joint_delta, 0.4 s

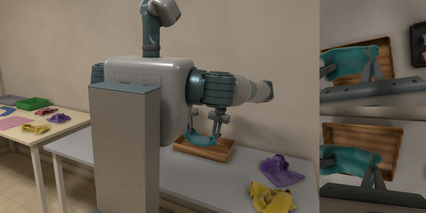R joints 81 18 -105 67 -87 65 -128, 713 -94 925, 0 11 -99, -6 -99 -11, 11. L joints 77 17 -96 63 -92 71 42, 724 84 925, -1 -11 -99, 7 99 -12, 10. Torso joints 860. Base. Camera -666 -417 1532, 85 45 -28, 47 -88 1

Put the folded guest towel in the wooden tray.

R474448515358521510385495 L485449505375506493452496 B500500500
